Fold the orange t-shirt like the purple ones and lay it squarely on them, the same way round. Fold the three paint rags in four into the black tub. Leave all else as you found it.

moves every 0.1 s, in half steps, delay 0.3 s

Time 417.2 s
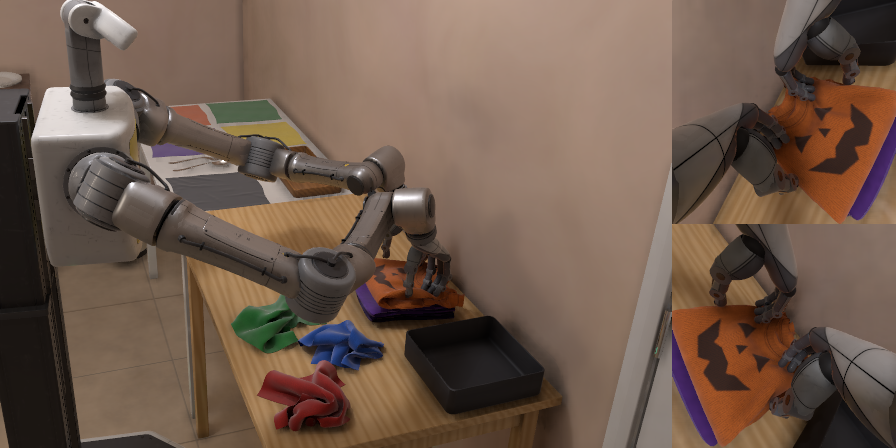C526 R556718621482597484572524565049t513518634i525583635m506584634r489584632e500667536 L548717654477597506406476523049t513482634i525416635m506416635r489416631e460676701

R493466499 L493466499
R493468499 L494468501
R495478498 L496482500
L497494499
hold
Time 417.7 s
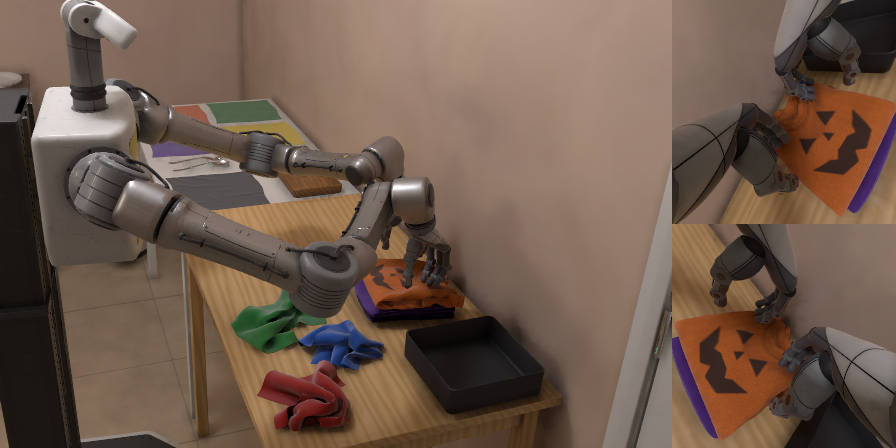C526 R555712620482597484572524565049t513518634i525584635m507584635r489584632e501663535 L547711653477597506406476523049t513482634i525416635m506416635r489416631e460674702

hold
R496490500 L496490500
R496484500 L496484500
R497486499 L496488500
R497494499 L497494499
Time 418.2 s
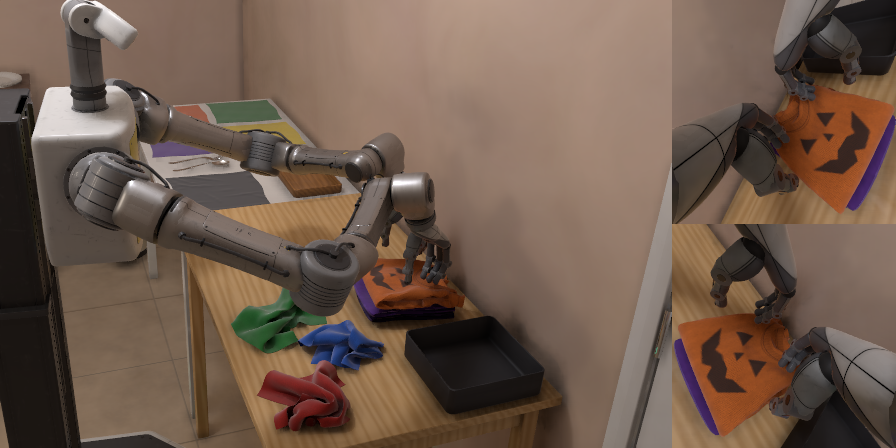C526 R554710620482597484572524565049t513518634i525584635m507584635r489584632e502662534 L547710653476597506406476523049t513482634i525416635m506416635r489416631e461673702

hold
hold
R483498498 L484498495
R467498493 L468498492e491506512
R451498490 L455498488
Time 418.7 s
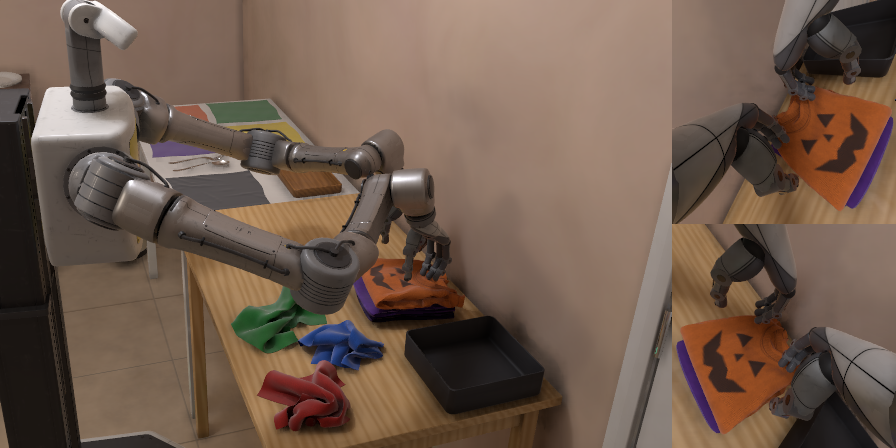C526 R554708620482597484572524565049t513518634i525584635m507584635r489584632e502661534 L546708653477597506406476523049t513482634i525416635m506416635r489416631e461672703

R444498489 L447498486
R440500487 L442500486
R439500488 L441502484
R443500488 L446500484
R449500489 L452500487
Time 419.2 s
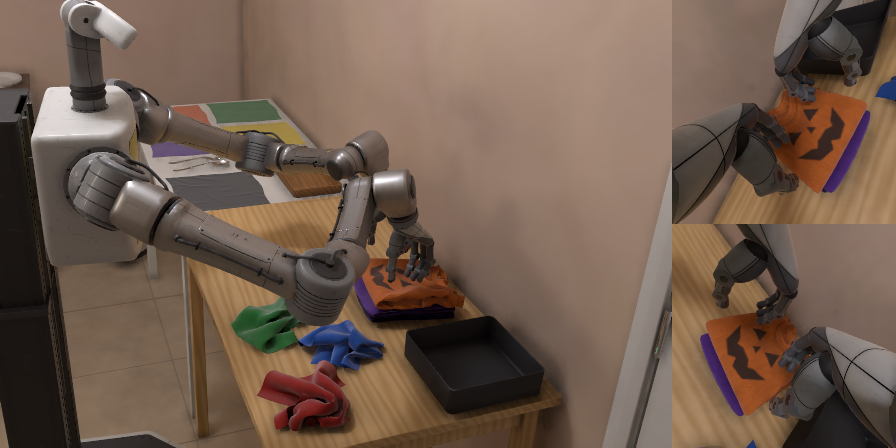C526 R544708618483597484573524565049t513518634i525584635m507584635r489584632e500664529 L536708651477597506406477523050t513482634i525416635m506416635r489416631e457675707

R459500492 L463500491
R472500495 L474502494
R486502499 L485502497
R493506499 L492506498
R496512500 L495510498
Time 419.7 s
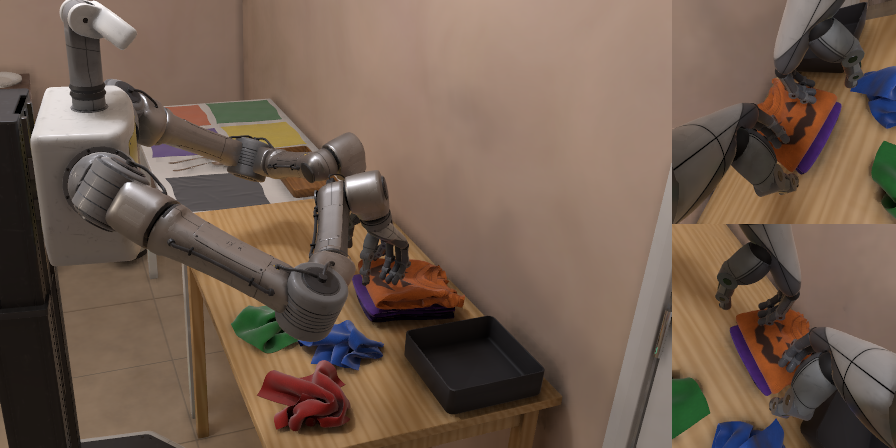C526 R531708615483597484573523565049t513518634i525584635m507584635r489584632e497667522 L524708647477597506406476523050t513482634i525416635m506416635r489416631e452680710

R496516500 L496516500
R496518500 L496520500
R496520497 L497520499
R496522497 L497522499
R497524499 L497524499
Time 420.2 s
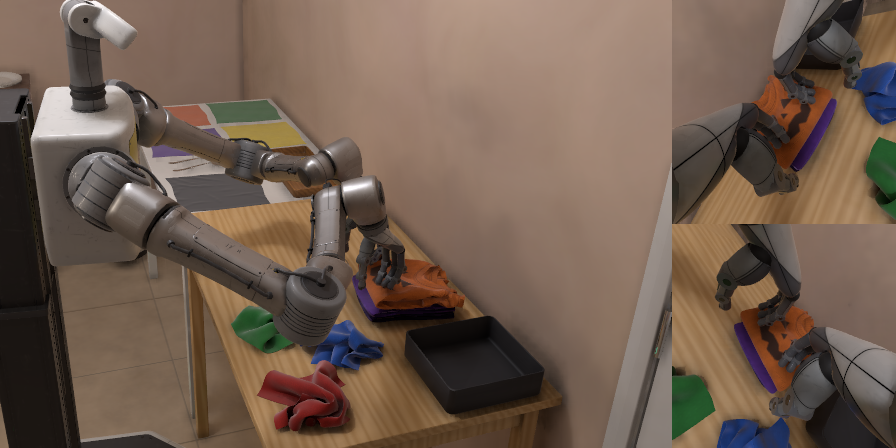C526 R529712615482597484572524565049t513518634i525584635m507584635r489584632e496669521 L523711647476597506406476523050t513482634i525416635m506416635r489416631e451682710

R496524502 L496524500
R496522502 L496522500
R497518499 L497518499
R497516499 L498516501
R497514499 L498514501
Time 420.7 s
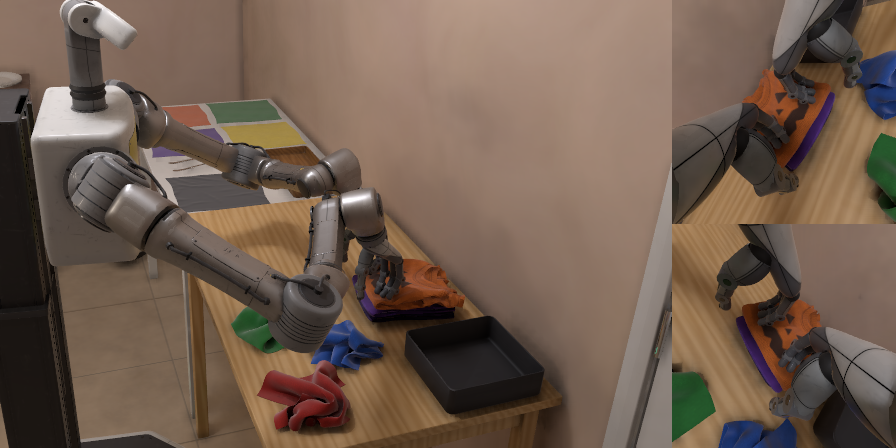C526 R529718615482597484572524565049t513518634i525584635m507584635r489584632e495672521 L522718647476597506406476523049t513482634i525416635m506416635r489416631e449685710

R497512499 L498512501m500500501r500499500
hold
L496510502i500498501m500499501
Rm499502501r500501500 Li500497501m501498501
Ri500503501 Lm501497501r500498500
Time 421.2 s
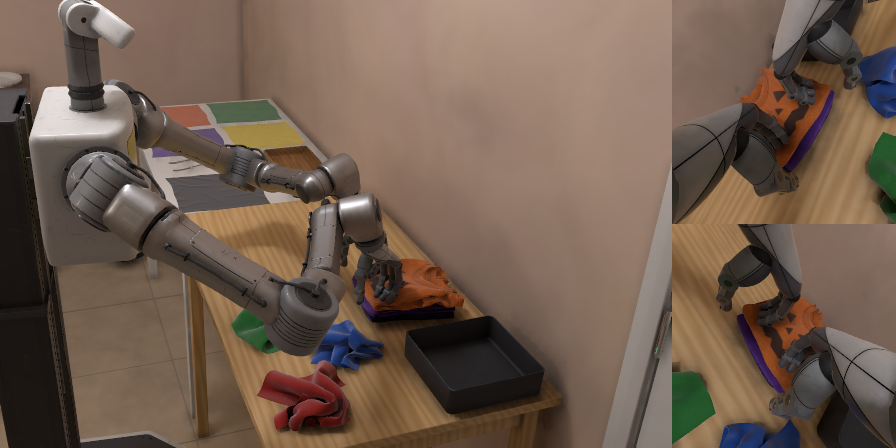C526 R529720615483597485572523565048t513518634i525582635m507582635r489584632e494674521 L522720646478597506406477523048t513482634i525418635m506418635r489417631e448686709

Rm500503501 Li500496501
hold
Rm500504501
Ri501504500 Li500496500m500497501
Li500495500
Ri501504501m500504502
R498506496r500501499 L496506502m500497502
R498502496i501504501 L496502502
R497494499m500504501 L498494501
R497484499i500504500r500500501 L498484501i501496500
R499474498r500499501e510478501 L496474502r500501500
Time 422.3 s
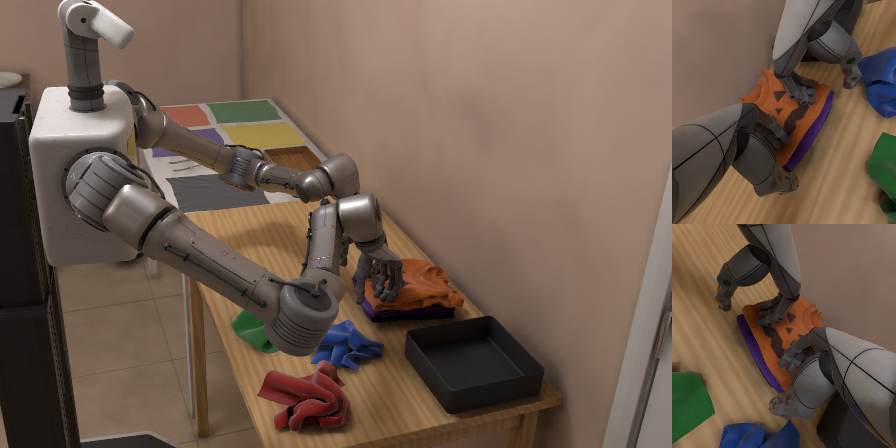C526 R529720615483597485572523565049t513518634i525583636m506583636r489585631e494674521 L522720646478597505405477523049t513482634i525416635m507416636r489415631e448687710

R499466498m500501500 L496466502i501499500r500501500
R496464497i500498500m500498499 L496462502i500502500m500501499
R496464497i500497500m500497499 L496464502i499504500m500502499
R499466498 L498468501m500502499
R499468498 L496470502
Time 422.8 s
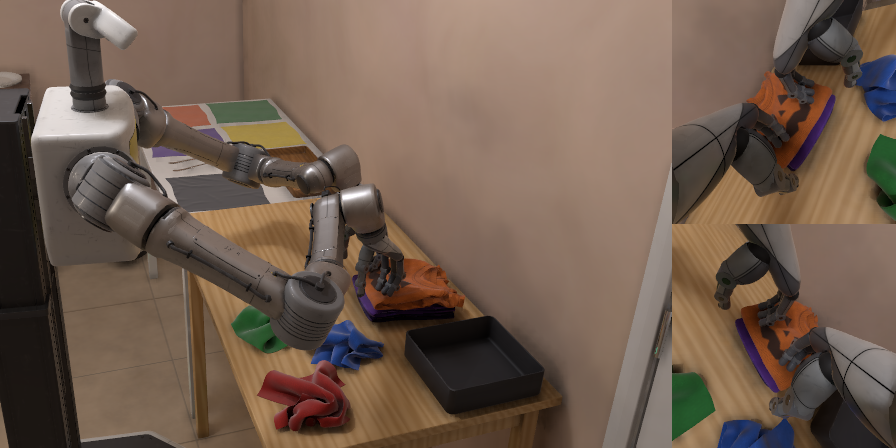C526 R529714614482597484572524565052t513518634i525587636m506587636r489584631e495670521 L522714647477597506406476523052t513482634i526413635m507414637r489416631e449684710

R497472495 L494472506
R496472489502498499500i500499500 L490472510499502498500
R497470481503498496500 L485472518500502496500
R496468475504498495500i500499500 L480472522499502494500
R493468467506496494500m500499500 L474472528498504492500t500499500m500501500
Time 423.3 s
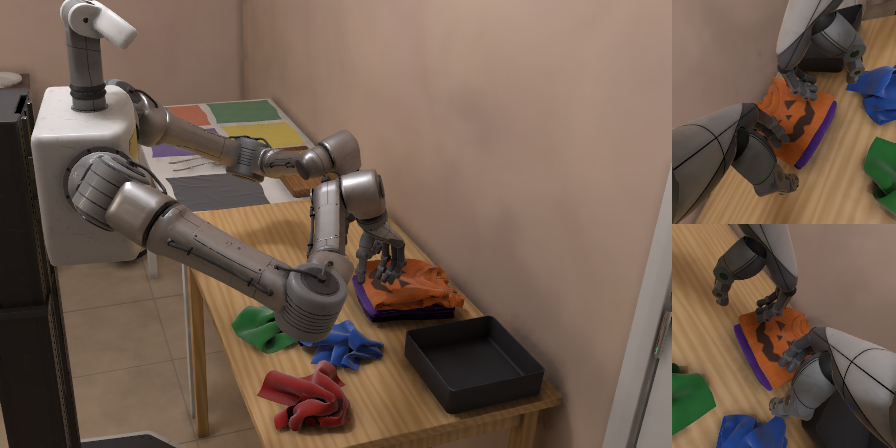C526 R529706613482597484572524565050t513518634i525584636m506584635r489584631e497666520 L521706648477597506406476523050t513482634i525416635m507416636r489416631e451680711

R495470462506496494500i500499500r500499500 L470472532497504490500i500501500r500501500e470494541
R493470458508496493500t500501500m500499500 L465472535497504490500t500496500i500503500m500502500
R493468454509496491500m500499500 L462472539497504490500t500499500i500501500m500501500r500501500
R492470452509494491500 L463472541494506489500
R492470452509494491500t500501500i500499500m500499500r500499500 L461474542494506489500r500501500
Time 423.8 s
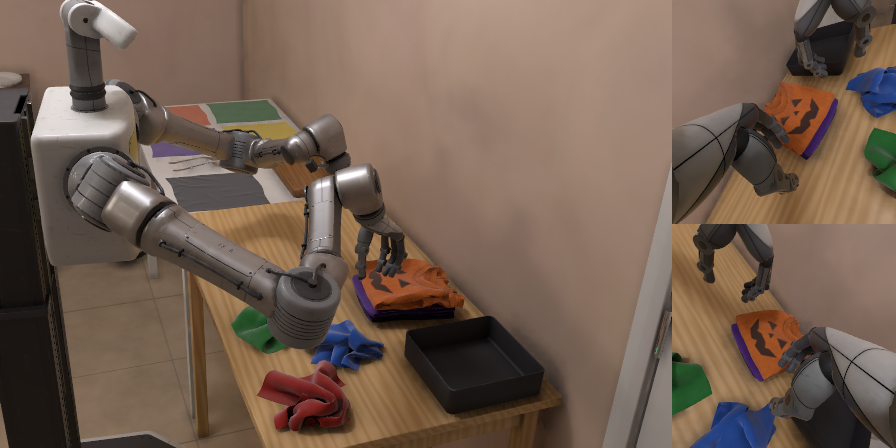C526 R528698605488599489571516568049t513518634i525583636m506583635r489584631e494662510 L516699655485599504405484527048t513481634i525417635m507417636r489416631e445679719

R492472452510496493500 L461476542496504489500
R494474451508496493500 L460478540496504489500i500501500m500501500
R493476454507496492500 L464480538497506490500
R493478458507496492500i500499500 L466480537497504490500r500501500
R493482463508496493500t500501500 L470484532497504490500t500499500
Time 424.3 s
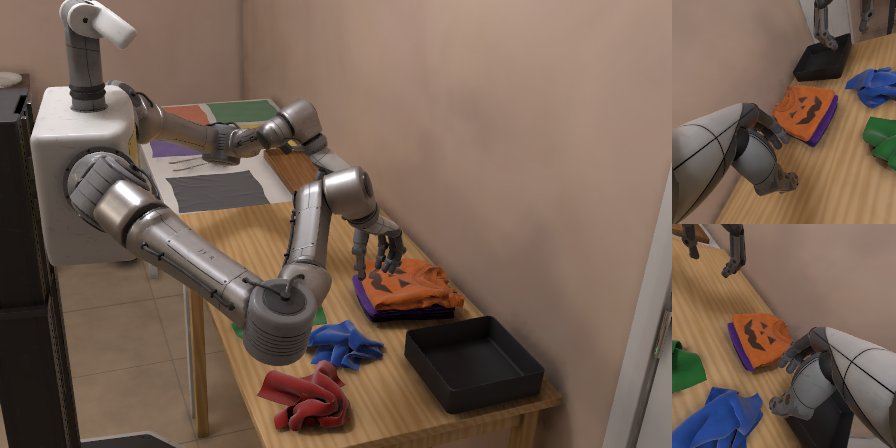C526 R527690592497600498569504572046t513519634i525582636m506582635r489583632e486659494 L506692666496600501405496531046t513481634i525418635m506418636r489417631e432679732

R495484466506496494500 L473488526498504492500
R495488473504496495500 L477490521498502496500
R497490481504498498500 L484492516498502496500
R499494489 L491496509
hold
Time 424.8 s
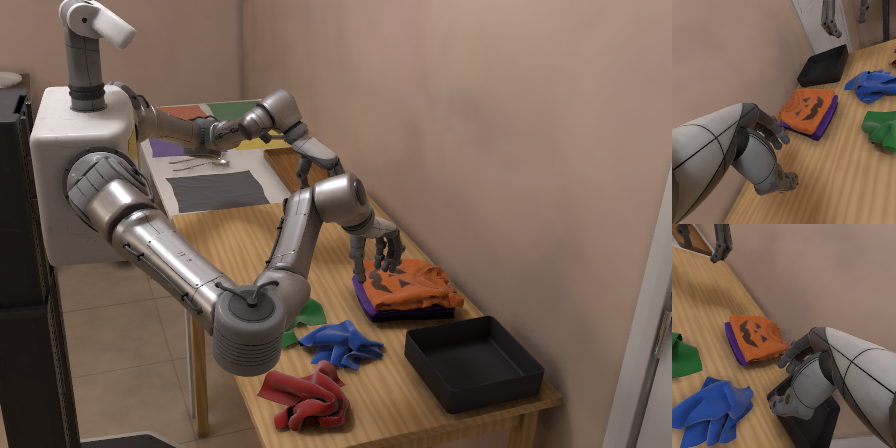C526 R526685582504600504566494575045t514520634i525581636m506582635r489583632e476654481 L498688674506600498407506535045t514480634i525419635m506419636r489418631e417678741

hold
hold
L497498499 B499500500
B490500500
B476500500
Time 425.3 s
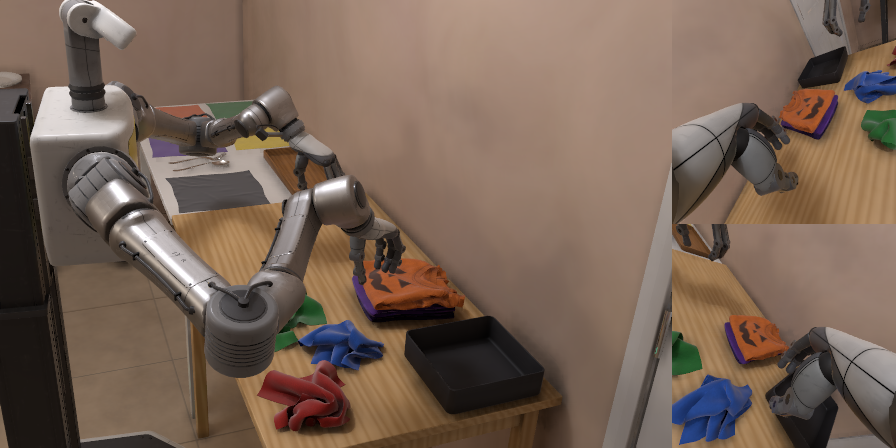C526 R526685580504600505565493575045t514520634i525581636m506582635r489583632e474653478 L497687676507600497407507536045t514480634i525419635m506419636r489418631e414678743

B464500500
R487492498501500497500 B461500500
R493496499 B467500500
B481500500
hold
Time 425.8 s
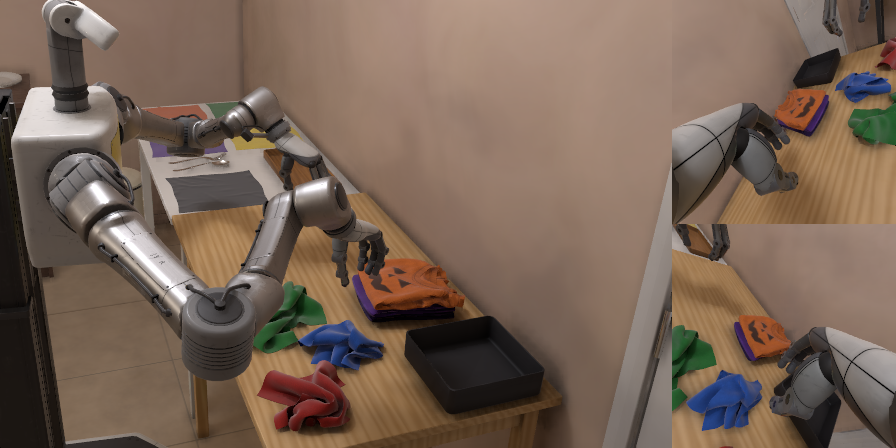C526 R515684578504600505565493575045t514520634i525581636m506582635r489583632e465652476 L486687673506600497407507536045t514480634i525419635m506419636r489418631e405678740

hold
hold
hold
hold
hold
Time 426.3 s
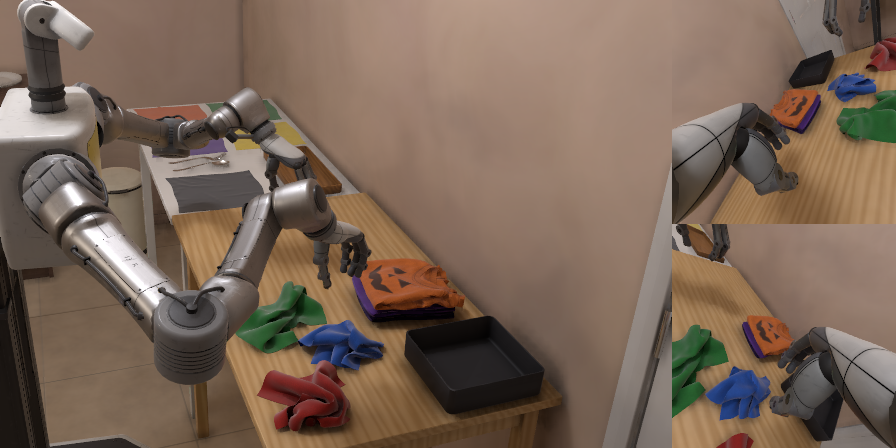C526 R510685576504600505565493575045t514520634i525581636m506582635r489582632e456653474 L481688672506600497407507536045t514480634i525419635m506419636r489418631e397678738

hold
hold
hold
Re499498503 L496498500e496498497
R495498498e498496501 Le493494495
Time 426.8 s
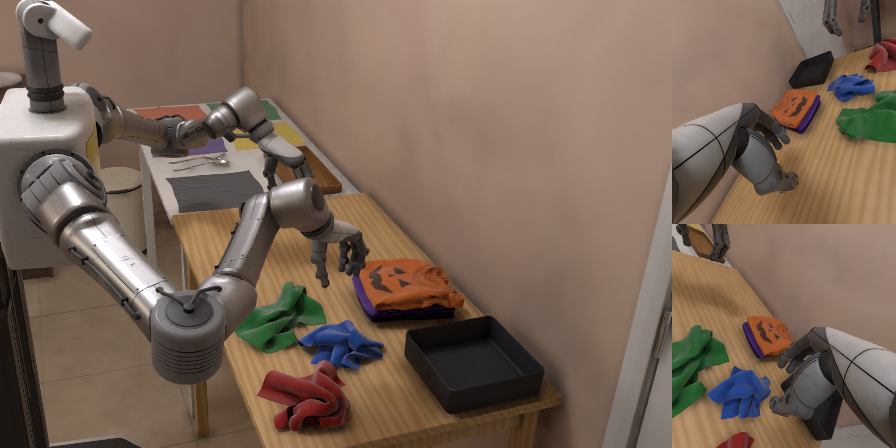C526 R508685576505600505565493575045t514520634i525581636m506582635r489582632e456653474 L479687672506600497407507536045t514480634i525419635m506419636r489418631e396678738

R497500499e496494502 Le490492494
R498502501e497492504 L497502499e487490493
Re496490505 Le487486493
Re495488503 Le486484492
Re493488504 Le485484490
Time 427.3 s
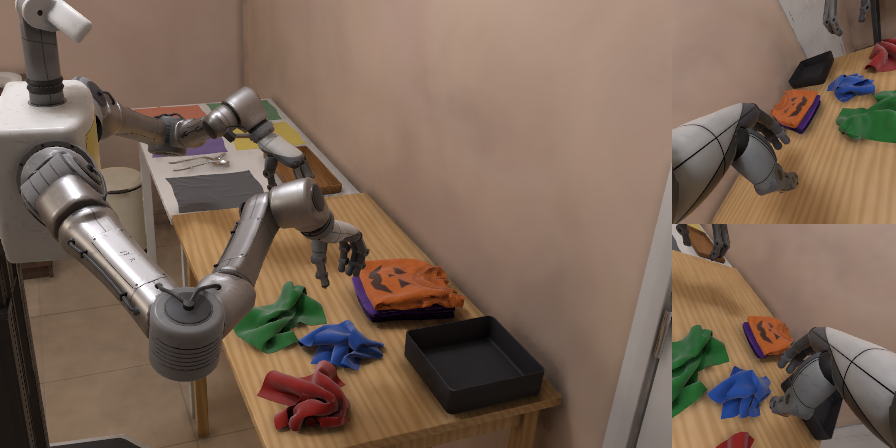C526 R508685576505600505565493575045t514520634i525581636m506582635r489582632e455652474 L479687672506600497407507536045t514480634i525419635m506419636r489418631e395677737

R497498499e493488504 Le485484490
Re493488504 L498498501e486484492
Re496490505 Le489486492
Re496492505 Le492488493
R497498499
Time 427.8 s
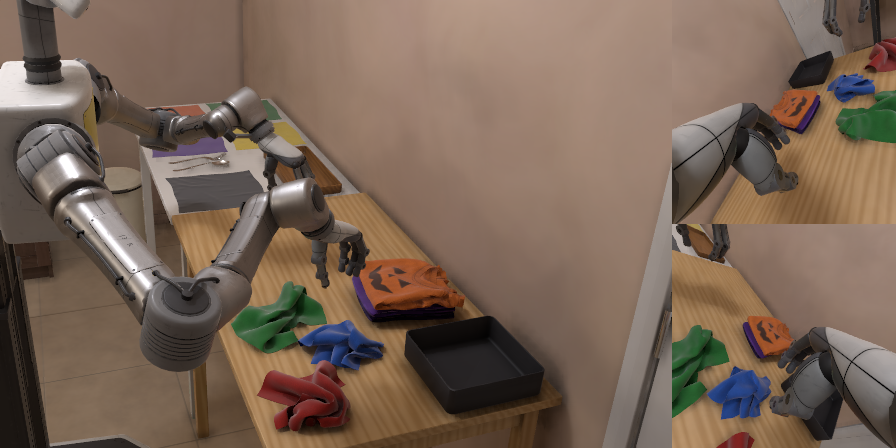C526 R508685576504600505565493575045t514520634i525581636m506582635r489582632e453648474 L479687671506600497407507536045t514480634i525419635m506419636r489418631e391672736

Re499496503 Le498494496
R498496501
hold
hold
hold
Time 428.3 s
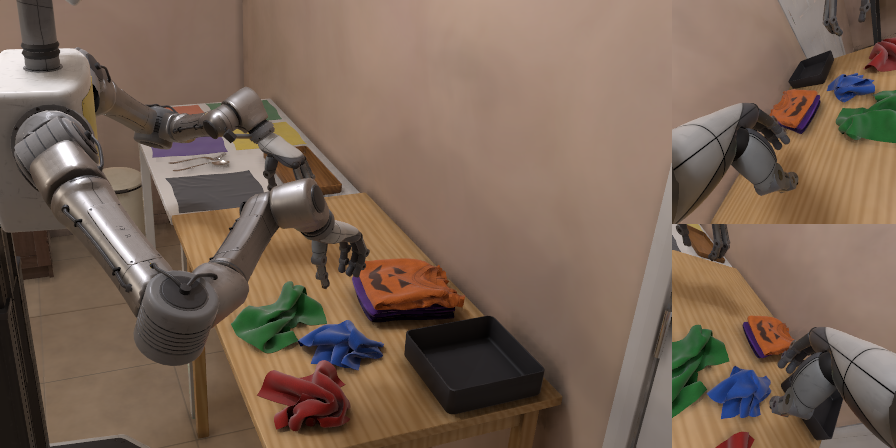C526 R508685576505600505565493575045t514520634i525581636m506582635r489582632e452646474 L479687672506600497407507536045t514480634i525419635m506419636r489418631e388669734

R497500504500502500500m500499500r500499500 L500500491500496500500i500501500
R498504508500504500500t500501500i500499500m500498500r500498500 L499506482500494500500t500499500m500501500r500501500
R499510514498506501500t500504500i500497500m500499500 L502514474501490502500t500496500i500502500m500502500
R500512516498508501500t500501500i500498500m500499500r500498500 L503518469501488502500t500499500r500501500
R499514519498508501500t500501500m500499500 L505520463501486502500t500497500i500502500r500502500
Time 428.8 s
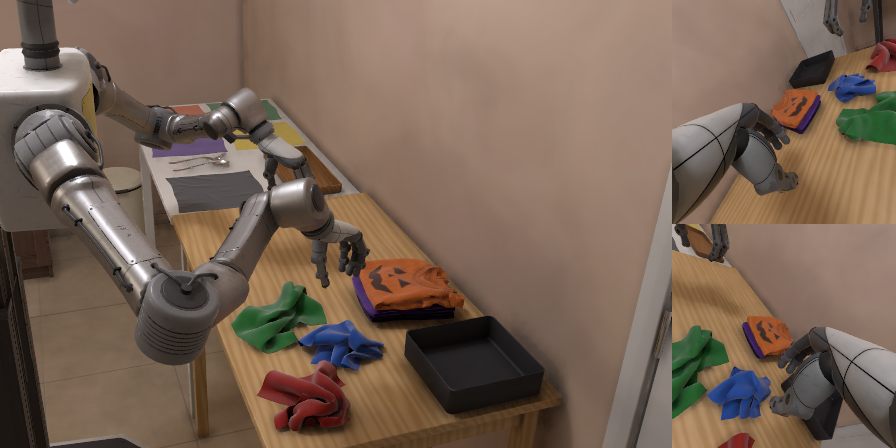C526 R508685577504600505566493575045t514520634i525581636m506581635r489582632e452646475 L479687670506600497406507534044t514480634i525419635m506419636r489418631e388670734

R500516521498510501500t500501500i500499500m500498500r500498500 L505522459501484502500t500499500m500502500
R500516525498512501500r500499500 L506524456501484502500t500496499i500502499r500502500
R500518525498512501500r500499500 L506526453501482502500t500499500i500501500
R500518525498512501500t500503500i500497500m500499500r500499500 L505528451501482502500t500497500i500502500m500501500r500502500
R500518525498512501500t500501500i500498500m500498500r500498500 L504528450501482502500t500492499i500504500m500503499r500502500
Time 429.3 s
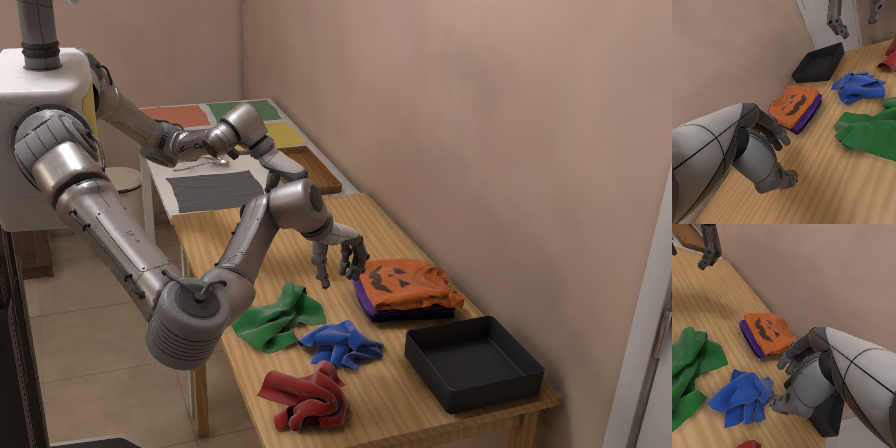C526 R509689581503600503572495569040t514523634i525578636m506579635r489579631e454652480 L481693661505600499403505522038t514477634i525422635m506422635r489421631e394677725

R498518526498510501500t500503499i500497499 L505526451501482502500t500499500i500501500m500502500r500502500
R498518526499510503500t500501500i500499500r500498500 L505526451501482502500t500497500i500502500m500502500r500502500
R500516525498510501500m500499500r500499500 L506524456501482502500t499503500i500500501
R501516522498510501500m500498500r500499500 L504522461501484502500t500498500i500501500r500501500
R499514519498510501500t500502500i500498500m500499500 L503520464499486503500t500502500m500501500r500501500
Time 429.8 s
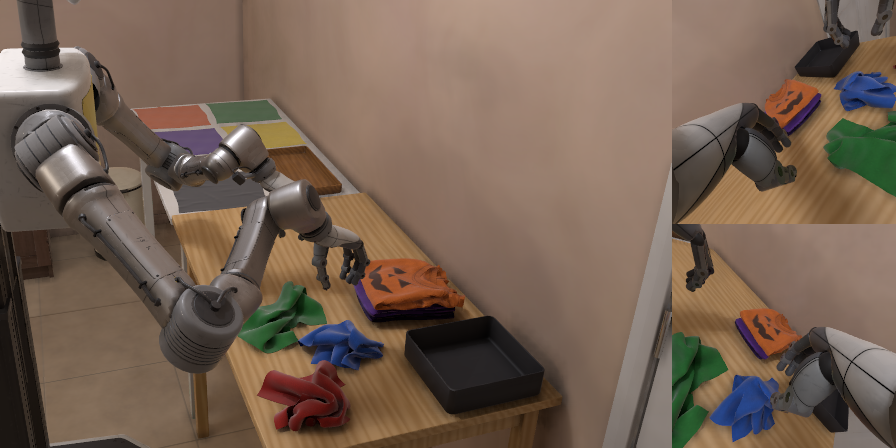C526 R509695588502600502579498561034t515526634i525575635m506577635r489577631e457660489 L483701648503600500400503505030t515471634i525425635m506425635r489424631e401687710

R498510517498508501500t500501500i500499500m500499500r500499500 L502516470501488502500t500501501
R498506513 L502512478500492500500
R499504510500502500500i500501500 L501508486500494500500
L498504492
hold
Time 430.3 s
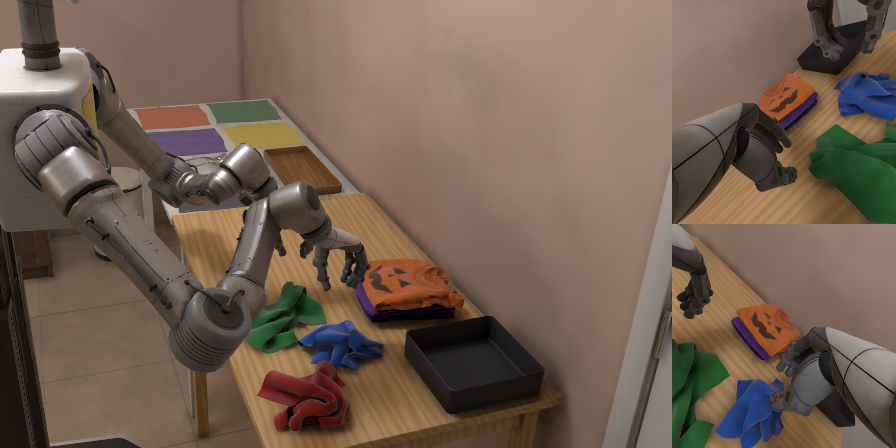C526 R510699593500600500584500554032t515527634i525574636m506575635r489575631e459665496 L485707638500600500400500491030t515473634i524426635m506426635r489425631e406692697

hold
hold
hold
R484506500 L502498499500506500500
R472514499499496498500 L503500496500512500500
R462522500499494498500 L503500494500516500500
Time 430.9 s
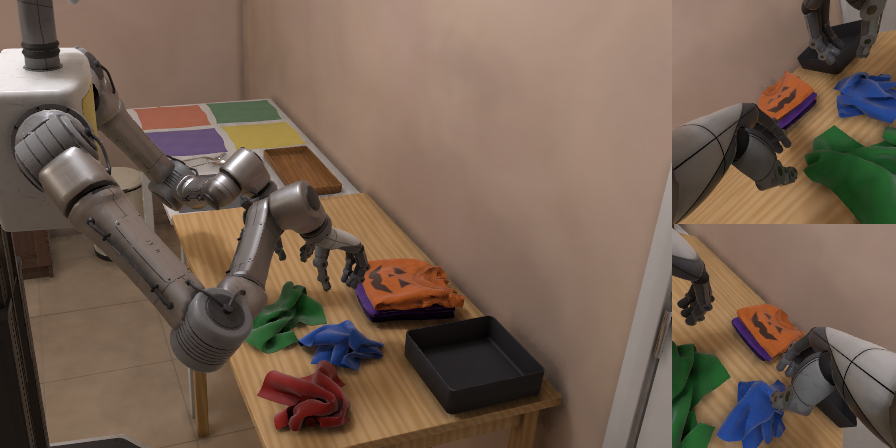C526 R510699594500600500585500553032t515526634i525575636m506575635r489575631e460666498 L485708636500600500401500489030t515473635i524426635m506426635r489425631e406693695

R456526499500494500500r500501500 L507500492499520498500e511486519
R450530500502492499500 L509500491499524498500e512482523
R447534499502492499500 L510500490500528500500
R449536498500492500500 L511500487498530501500
R451540497500492500500t500499500i500501500m500501500 L514500488497532499500i500499500m500499500r500499500
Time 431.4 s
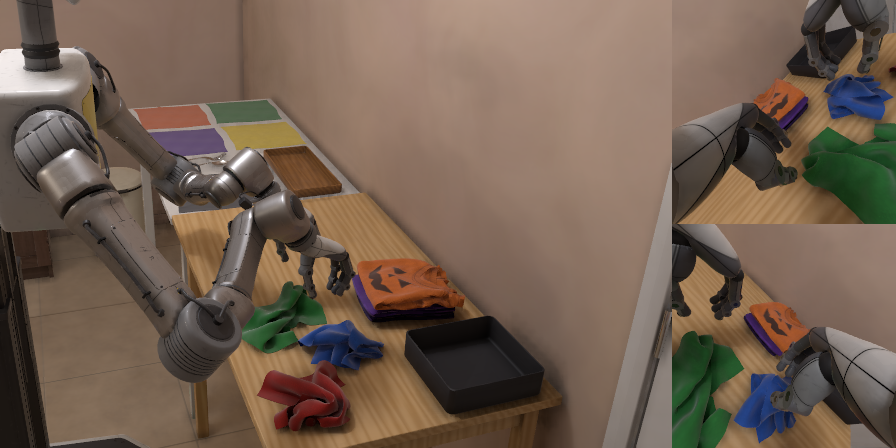C526 R501705594501600500582499557032t515526634i525575636m506575635r489576631e456669496 L487708634500600501400500503030t515473635i524426635m506426635r489425631e408691697

R454540500500492500500 L514500488499536498500
R462538500500494500500 L513500486499538498500
R470538500500496500500e478512494 L513502486497538499500
R479536500500496500500 L515502485497536499500t500501499
R488536500 L515500485497536499500
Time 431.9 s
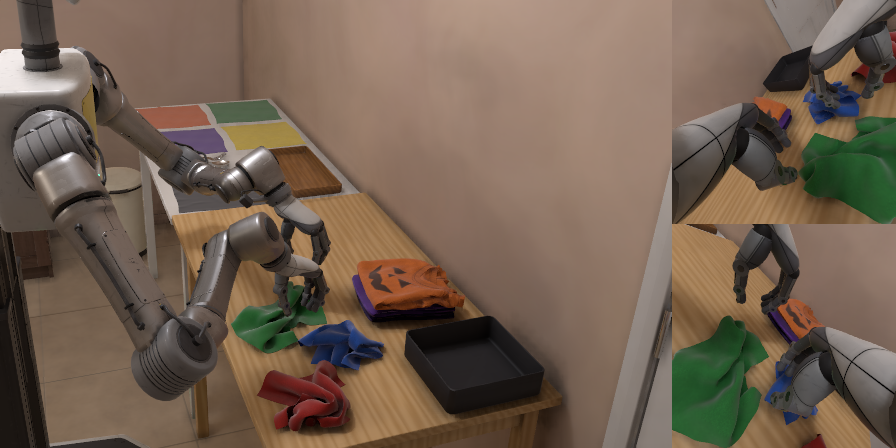C526 R489716593501600501578498563034t514526634i525576636m506576635r489576631e446676492 L491709631501600501406500534031t515473635i525425635m506425635r489425631e411686703

R497534499 L513502486499536498500t500501500
R498534501 L513500486499536498500
R498534501 L511500487497532499500m500499500
R498528501 L512500489497530499500
R497522499 L510500490500528500500
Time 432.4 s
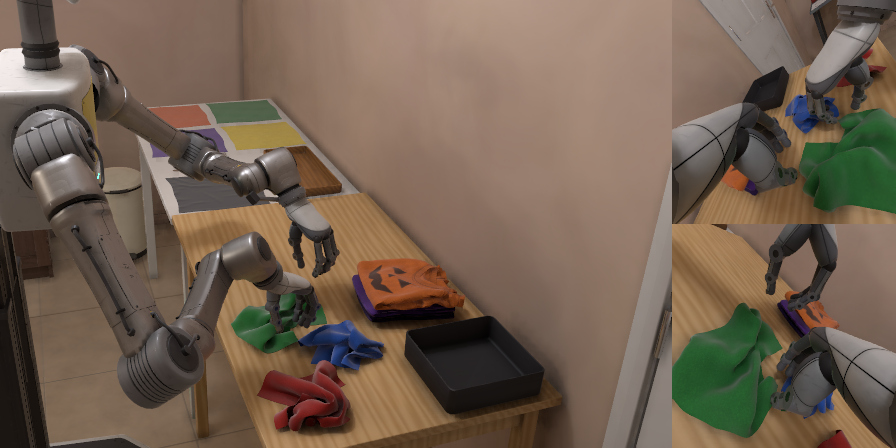C526 R485726593501600501576499564034t514526634i525576636m506576635r489576631e441679491 L495710626501600500423501564032t515474634i525425635m506425635r489424631e417678707

R497518499 L509498491500522500500
R498514501 L505500493498518501500
R498508501 L503500494497514499500
R498504501 L503498496499510498500
L502498499500506500500
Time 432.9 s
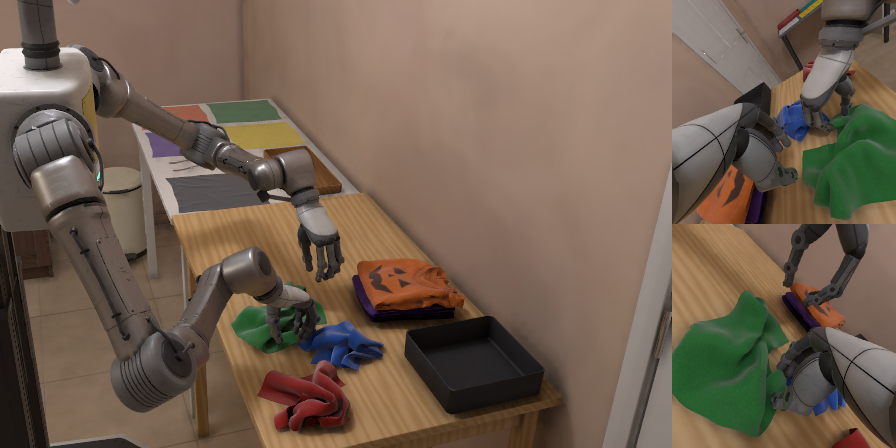C526 R485733593501600501576499565034t514526634i525576636m506576635r489576631e438682492 L498710623501600499441501581033t515474634i525425635m506424635r489424631e424671708

hold
hold
hold
Rt500501500i500498500r500497500
R501500502t500506499i500496499m500499500r500494500
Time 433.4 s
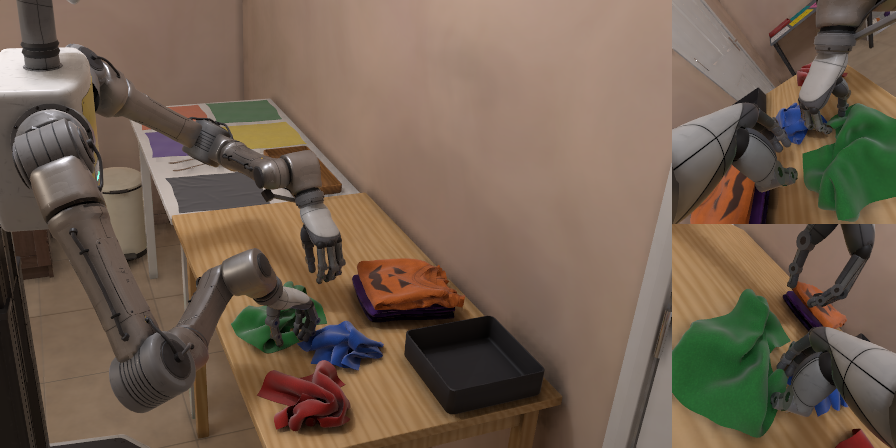C526 R485734593501600501576499565034t514526634i525576636m506576635r489576631e437683492 L499711622501600498447502585033t515474634i525425635m506424635r489424631e426669708

R502500504t500501500i500497500r500499500
R502500504t501504500i500496500m500495500r500498500
R502500504r500498500
R502500504t501504500i500496500m500495500r500495500
R502500504t501504500i500497500m500496500
Rt501504500i500496500m500495500r500496500
R501500502t501504500
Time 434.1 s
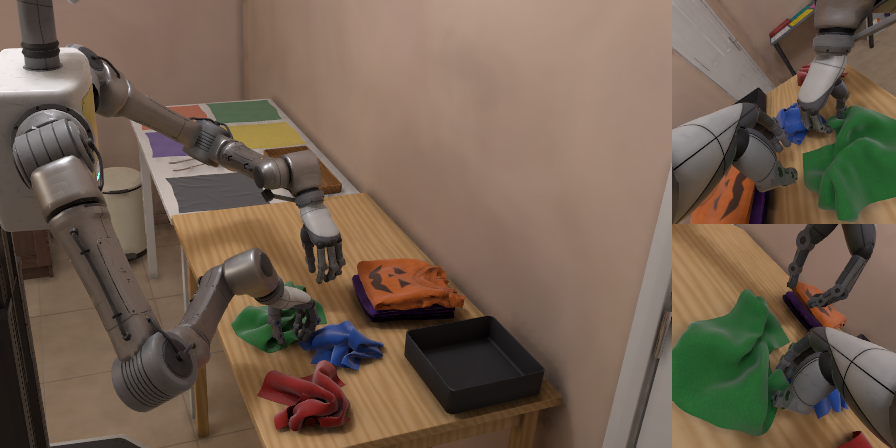C526 R486734594501600501576499565026t515529634i525570636m506572635r489571631e438683493 L499711622501600498447502585033t515474634i525425635m506424635r489424631e426669708

R504500503t501504500i500496500m500496500r500497500
Rt501504500m500497500r500497500
R502500504t501504500i500496500m500496500r500496500
R502500504t501504500
R502500504t501504500i500496500m500496500r500496500
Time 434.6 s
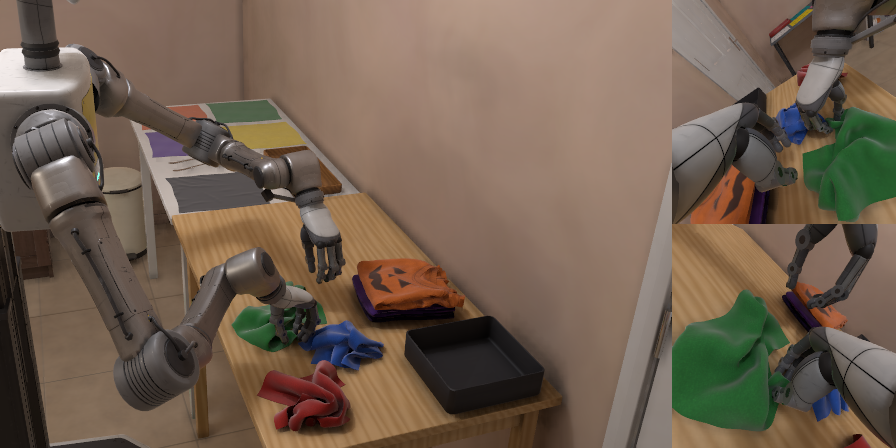C526 R487734595501600501576499565015t516534634i525565636m506565635r489566631e439683494 L499711622501600498447502585033t515474634i525425635m506424635r489424631e426669708

R502500504t501504500i500494500m500495500r500495500
R502500504t501504500i500494500m500495500r500494500
Rt501504500i500493499m500495500r500494500
Rt501505500i500494498m500494499r500494500
Rt501506500m500494499
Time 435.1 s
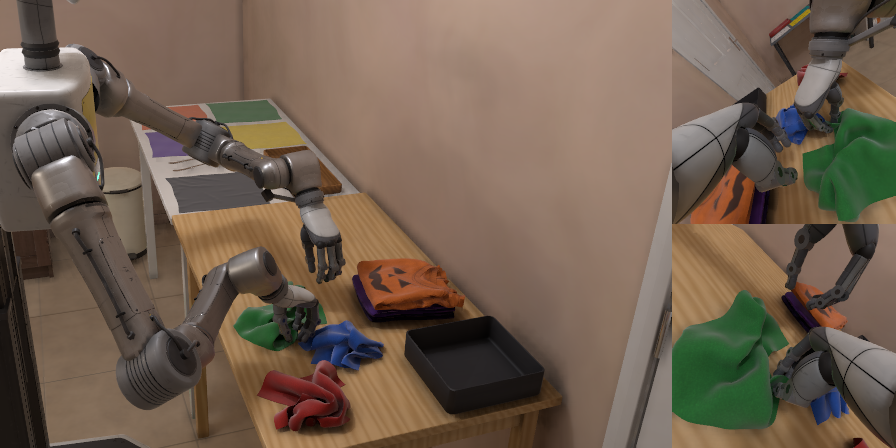C526 R488734595501600501576499565004t517539634i525559636m506559636r489559632e439683495 L499711622501600498447502585033t515474634i525425635m506424635r489424631e426669708

Rt501507498i498496499m500497499
Rt502515495i497491497m500494497
Rt503523491i496487495m499492495
Rt503524491i496487495m499492496 L497498499
R498498501t503524491i496487495m499492496 L496502497
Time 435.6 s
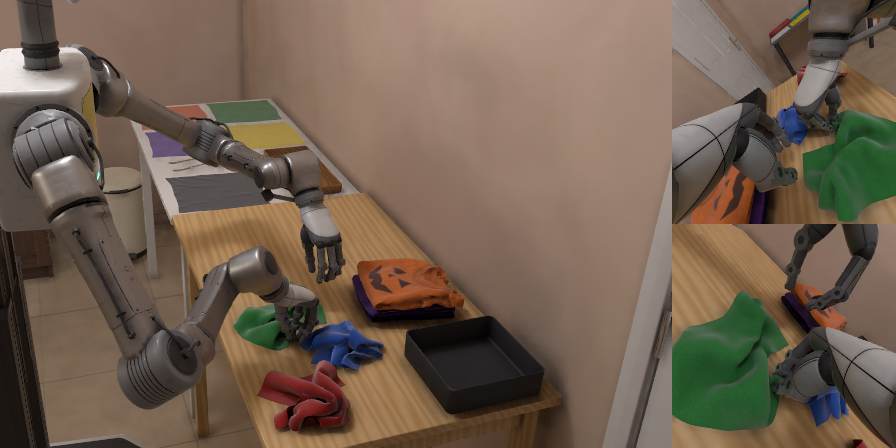C526 R488733595501600501576499565000t517541635i526554636m507555637r489552632e440683495 L499711622501600498447502585033t515474634i525425635m506424635r489424631e426669708

R497492499t503523491 L496506497
R497486499t503523491 L497508495
R496480497t503524491 L496510493
R496478497t503524491 L495512491
R495478496t503524491 L494514489
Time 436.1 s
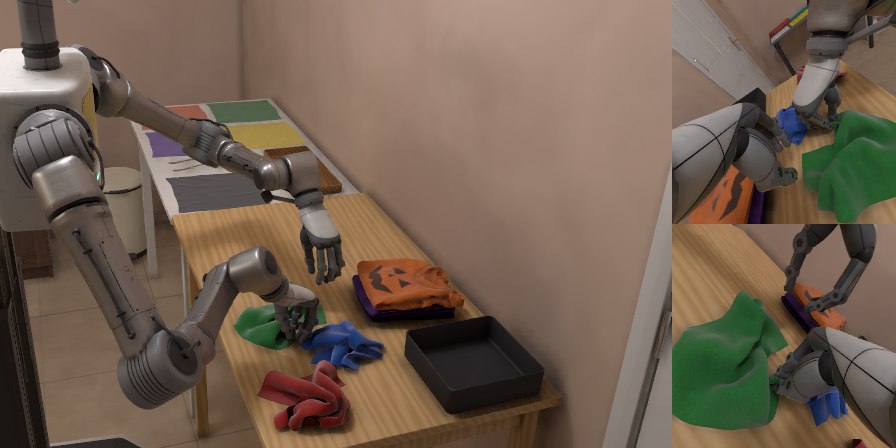C526 R488733595501600501576499565000t517541635i525553635m506553636r489551632e440683495 L499711622501600498447502585033t515474634i525425635m506424635r489424631e426669708

R493478492500502500500t503524491 L494516489
R491478487t503524491 L494518489
R488476482500504500500t503524491e501486481 L494518489
R487474475500506500500t503524491 L494516489
R486476471498508501500t503524491 L494514489
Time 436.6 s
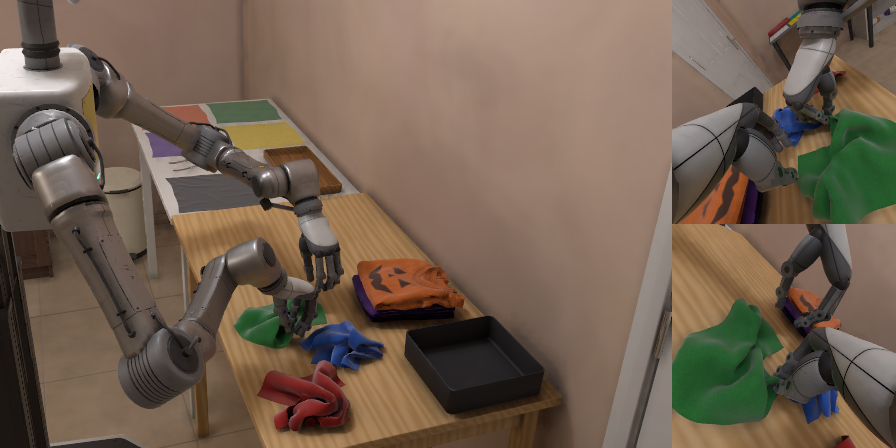C526 R487728594501600501577498564000t517541635i525553635m506553636r489551632e440681493 L498715619501600498447502585033t515474634i525425635m506424635r489424631e425672705

R484476470498508501500t503524491 L495514491
R485478472498508501500t503524491 L495514491
R486482474498506501500t503524491 L494512494
R489484479498504501500t503524491 L495508496
R491490484498504501500t503524491 L496504497
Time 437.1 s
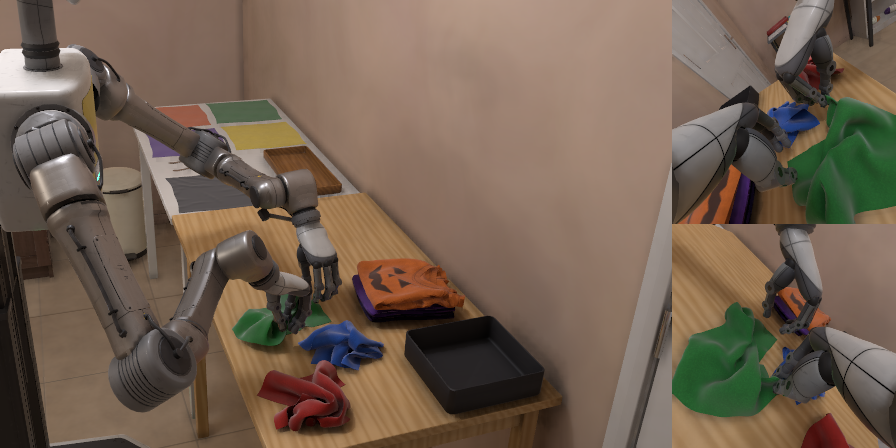C526 R484721587501600501580499560000t517541635i525553635m506553636r489551632e438678487 L497720616501600498447502585033t515474634i525425635m506424635r489424631e425675703

R493494492t503524491 L497502499
Rt503524491
Rt503524491
Rt503524491
Rt503524491
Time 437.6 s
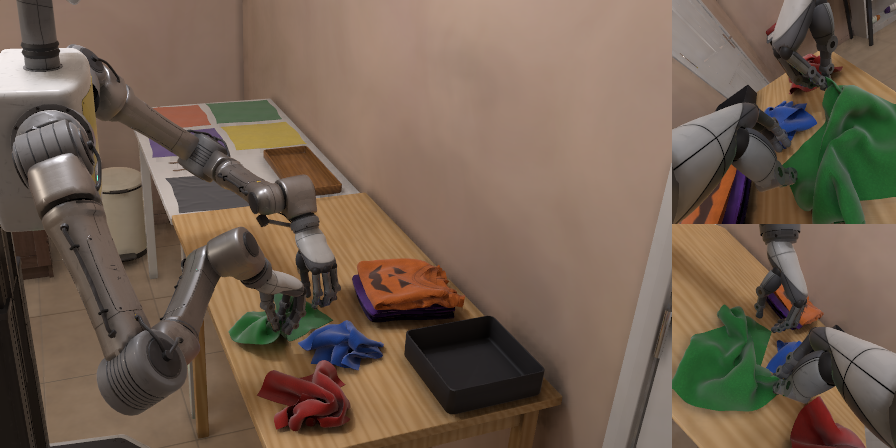C526 R482718582500600500583500556000t517541635i525553635m506553636r489551632e436676483 L497723615501600499447502585033t515474634i525425635m506424635r489424631e424676701

Rt503524491
Rt503524491 L501500502500496500500
Rt503524491 L505506502500490500500
Rt503524491 L508512502500486500500
Rt503524491 L512516500499482498500
Rt503524491 L513518502501480497500
Rt503524491 L513520502502480499500
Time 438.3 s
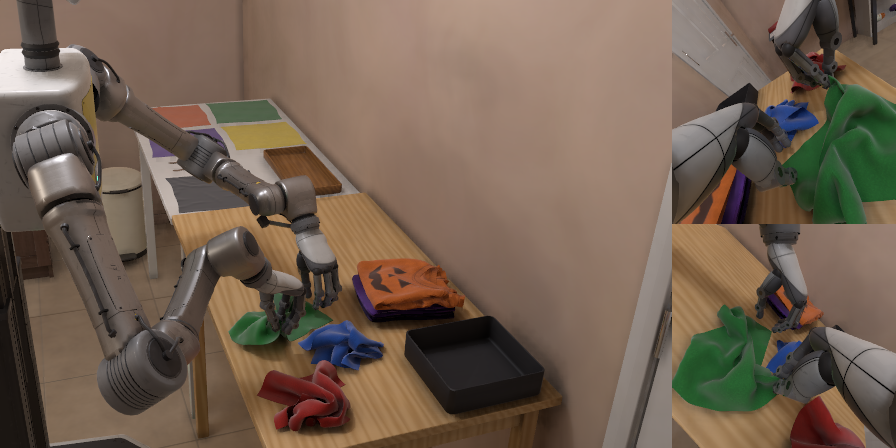C526 R482718582500600500583500556000t517541635i525553635m506553636r489551632e436676483 L498723615501600498444502583033t515474634i525425635m506424635r489424631e424677701

Rt503524491 L510522501500482500500
Rt503524491 L507520501499486498500
Rt503524491 L503518501499492498500
Rt503524491 L501514502
Rt503524491 L499512503
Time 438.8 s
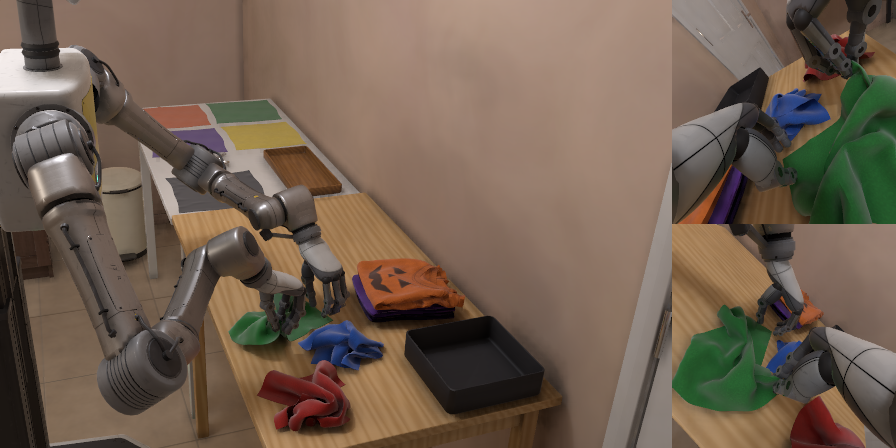C526 R482718582500600500583500556000t517541635i525553635m506553636r489551632e436676483 L501729615501600499431501572033t515474634i525425635m506424635r489424631e421682696

Rt503524491 L498512501
Rt503524491 L498508501
Rt503524491
Rt503524491
Rt503524491
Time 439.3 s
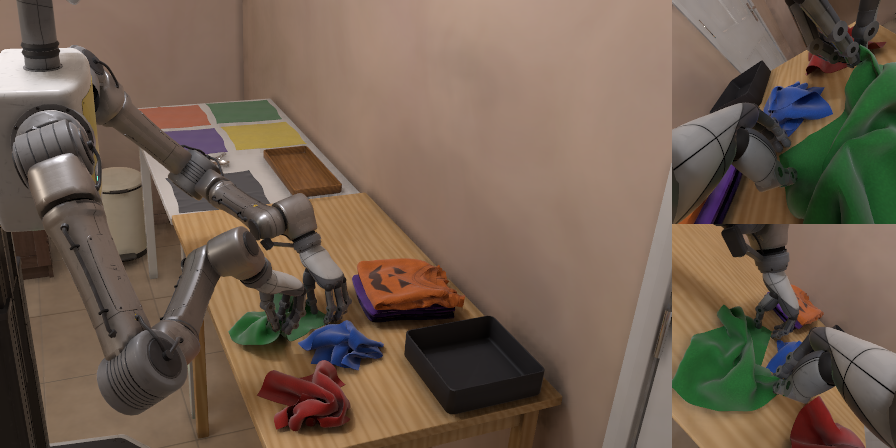C526 R482718582500600500583500556000t517541635i525553635m506553636r489551632e436676483 L502734615501600498428502569033t515474634i525425635m506424635r489424631e419685694

Rt503524491
Rt503524491 Lt500498500r500502500
Rt503524491 L498500501t501493499i500502500m500502500r500505500
Rt503524491 L499500498t500498500i500501500m500501500r500501500
Rt503524491 L501500497500500500500t500498500i500503500m500504500r500501500
Rt503524491 Lt500494499i500503500m500502500r500503500
Rt503524491 L499500498t501485496i500507498m500504499
Rt503524491 L501500497t502480494i499510497m500505498r500504500
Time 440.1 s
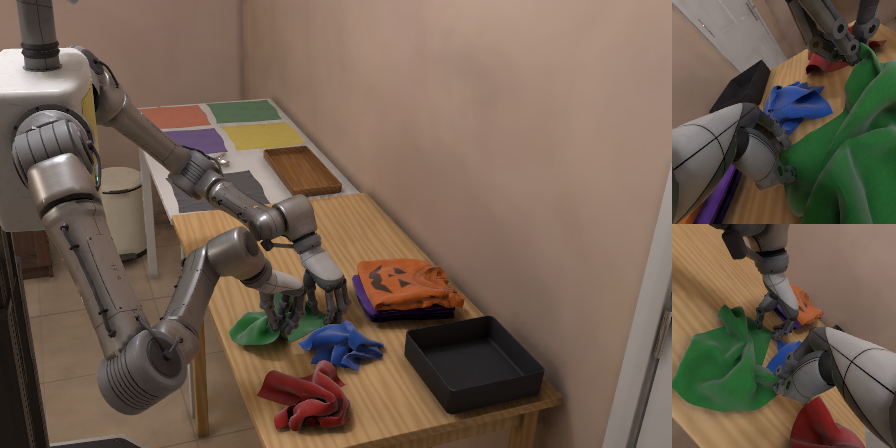C526 R482718582500600500583500556000t517541635i525553635m506553636r489551632e436676483 L502734615501600499428502570028t515470634i524426635m506425635r489428631e420685693

Rt503524491 Lt501485495m500505498
Rt503524491 L502498499t500492498r500502500
Rt503524491 Lt499497500i500503500m500502500r500502500
Rt503524491 L499496498t499498500m500502500r500502500
Rt503524491 L501498497t499497499i500504500m500503500r500503500
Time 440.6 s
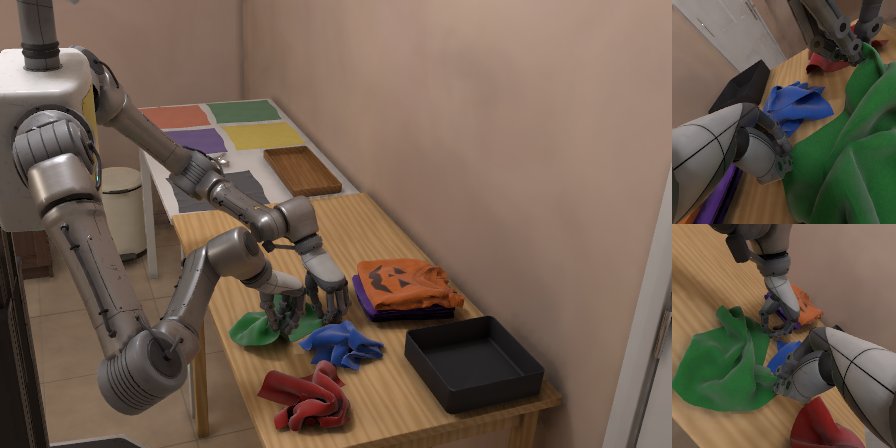C526 R482718582500600500583500556000t517541635i525553635m506553636r489551632e436676483 L503734615501600499428502569001t519452629i524437633m506432633r489432631e420685693

Rt503524491 Lt499496499i500504499m500503500r500503500
Rt503524491 L500498500t499495499m500503500r500503500
Rt503524491 L500498500t499495499i499505499m500503500r500503500
Rt503524491 L501498497t498512505i501495502m500497502r500501500
Rt503524491 Lt498509504i501499502m500500502r500504500
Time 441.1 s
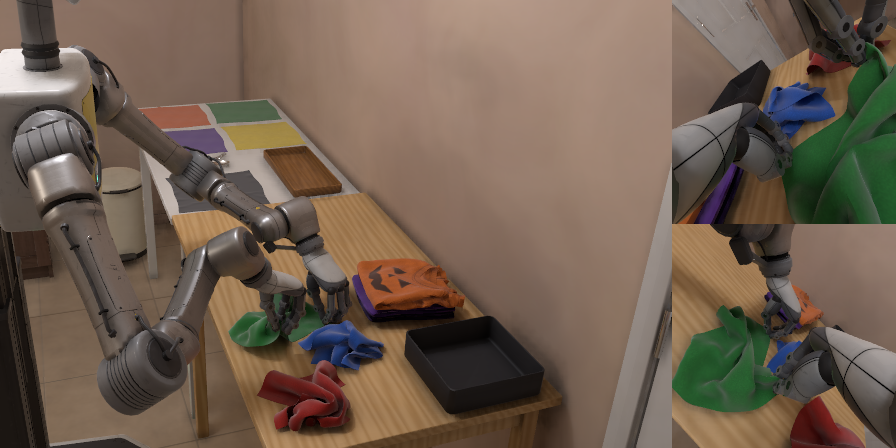C526 R482718582500600500583500556000t517541635i525553635m506553636r489551632e436676483 L504734614501600499428502569000t519450630i524439633m506436633r489436631e421684692

Rt503524491 Lt499505503i501501501m500502501r500505500
Rt503524491 Lt500498501i500503501m500504501r500505500
Rt503524491 Lt500497500i500504500m500505500r500505500
Rt503524491 Lt501496500i500505500m500505500r500505500
Rt503524491 Lt501496500i500506500m500506500r500505500
